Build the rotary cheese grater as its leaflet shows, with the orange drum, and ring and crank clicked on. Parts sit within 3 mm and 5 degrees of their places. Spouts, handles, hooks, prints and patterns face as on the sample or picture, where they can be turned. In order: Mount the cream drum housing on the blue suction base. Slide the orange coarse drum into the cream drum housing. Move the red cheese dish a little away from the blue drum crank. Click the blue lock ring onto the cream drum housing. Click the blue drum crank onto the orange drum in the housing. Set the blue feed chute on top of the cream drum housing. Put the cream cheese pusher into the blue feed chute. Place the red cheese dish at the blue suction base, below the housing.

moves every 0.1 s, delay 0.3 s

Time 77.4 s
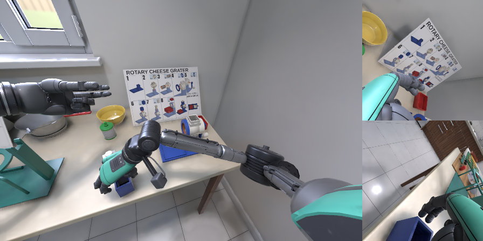C538 R462600298486597521415499447059t515510624i524585626m506584626r490540566l479539559e568575302 L454531325595500532528450418092t515507624i524400625m506400625r490460566l479461560e382542215

Rt500504500i500496500m500494500
Rt500504500i500495500m500494500
Rt500499500i500495500m500499500
Ri500494500
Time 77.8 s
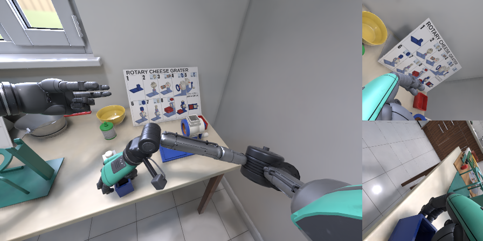C538 R462602298486597521415500447050t515515624i524581626m506577626r490540566l479539559e568575302 L454531325595500532528450418092t515507624i524400625m506400625r490460566l479461560e382542215

Ri500494500m500500499 Lt500497500i499504500m500503500
R500498500i500493500 L500500500500501501500t500491500i499509500m500509500
R500495500t500509499i500496499m500495499 L499499499500502502500t500488500i500512500m500512500
R501489501t502525495i499491497m500489497r500500498l500501498 L497499499501504504500t500489500i500512500m500512500
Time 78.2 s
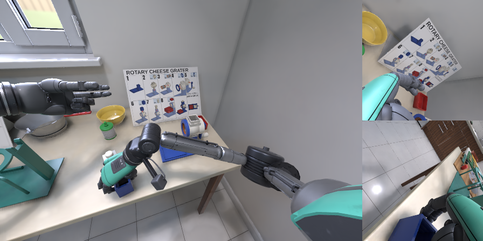C538 R462602298486597521415499447046t515514625i524575626m506575626r490540566l479539559e568575302 L454531325595500532528450418092t515507624i524400625m506400625r490460566l479461560e382542215

R503483503t503537490i498485495m500484494r500500497l500500497 L496499499502506506500t500489500i500512500m500512500
R507477506t504538489i498482495m500483494l501500497 L495500500503508509500t500497500i500501500m500503500
R510473510499501501500t503538489i498480495m499481494r500500497l501501498 L494501499503509511500t500494500i500502500m500502500l500500499
R516469516r500500497l501501498 L493502498504511513500t500499500i500502500m500502500
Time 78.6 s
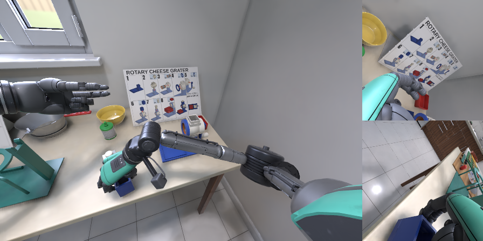C538 R462599298486597521415499447043t515515624i524573626m506573625r490540565l479539559e568574302 L454531325595503530527451417068t515495625i524413625m506412625r490460566l479461560e382542215

R521468520499501501500l500500498 L492503498505512514500t500497500i500505500m500505500
R526468524500501501500t504539488r500500497l500500498 L492504498505512514500t500496500i500504500m500505500
R529470527500502501500 L492506498505511515500t500500499i500501500m500501500l501500500
R532472529500502500500i497482495r500501497l500501498 L493508498505511515500t500492499i500504499m500504499r500500499l501500499
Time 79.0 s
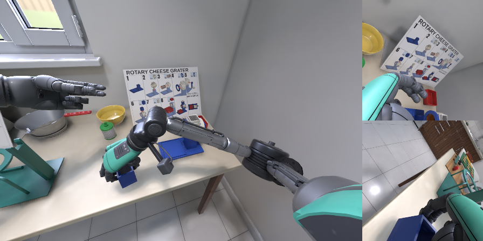C538 R466589303485597521414498448041t515516624i524572625m506572625r490540562l479540555e571570305 L451532324597517517523459412055t515488625i523418625m506417625r490460566l478461559e382543218

R533474529499502500500 L493510497505511515500t500499500i500501500m500501500r500500501l500500501
R534475529499502500500 L494512497505510515500t500494500i500503500m500503500r500500501l500500501
R535475529500502499500r499501499l500501499 L494513497506510516500t500501501i500499501m500499501
R535475529500503499500 L495515497506510516500t500501500i500499500e500496503
